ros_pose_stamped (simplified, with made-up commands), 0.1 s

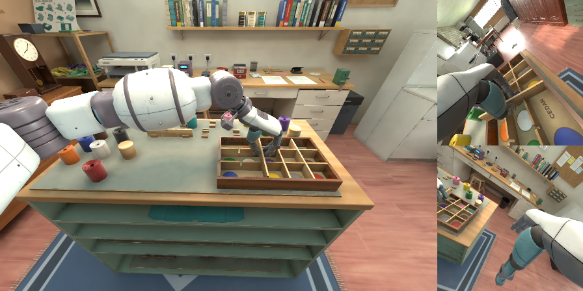R 511 -557 336, 0 0 -100, 100 0 0, 119, tips 21 -14 152, 30 130 154, 6 130 155. L 698 -113 77, 14 -7 -99, -6 99 -8, 16, tips 21 -40 153, 30 -76 155, 5 -76 154. Base. Head 4 38. Camera 262 6 430, 79 6 -61, 7 -100 0
right_pose: {position: {x: 0.5111, y: -0.5569, z: 0.3361}, orientation: {x: -0.707, y: -0.707, z: 0.000, w: 0.000}}
right_gripper: {position: 0.1190}
right_thumb: {thumb_x: 0.0213, thumb_y: -0.0136, thumb_z: 0.1519}
right_index: {index_x: 0.0299, index_y: 0.1296, index_z: 0.1536}
right_middle: {middle_x: 0.0058, middle_y: 0.1303, middle_z: 0.1545}
left_pose: {position: {x: 0.6985, y: -0.1126, z: 0.0774}, orientation: {x: -0.031, y: 0.996, z: -0.039, w: 0.071}}
left_gripper: {position: 0.0158}
left_thumb: {thumb_x: 0.0208, thumb_y: -0.0399, thumb_z: 0.1529}
left_index: {index_x: 0.0295, index_y: -0.0761, index_z: 0.1546}
left_middle: {middle_x: 0.0055, middle_y: -0.0761, middle_z: 0.1540}
base: {forward: 0.0000, left: 0.0000, turn_left: 0.000}
head: {pan: 0.070, tilt: 0.657}

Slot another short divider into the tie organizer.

right_pose: {position: {x: 0.5113, y: -0.5567, z: 0.3360}, orientation: {x: -0.707, y: -0.707, z: 0.000, w: 0.000}}
right_thumb: {thumb_x: 0.0213, thumb_y: -0.0135, thumb_z: 0.1519}
right_index: {index_x: 0.0300, index_y: 0.1295, index_z: 0.1536}
left_pose: {position: {x: 0.6984, y: -0.1126, z: 0.0795}, orientation: {x: -0.031, y: 0.996, z: -0.039, w: 0.076}}
left_thumb: {thumb_x: 0.0209, thumb_y: -0.0396, thumb_z: 0.1530}
left_index: {index_x: 0.0295, index_y: -0.0755, index_z: 0.1546}
left_middle: {middle_x: 0.0055, middle_y: -0.0756, middle_z: 0.1539}
base: {forward: 0.0001, left: 0.0001, turn_left: 0.000}
head: {pan: 0.067, tilt: 0.657}
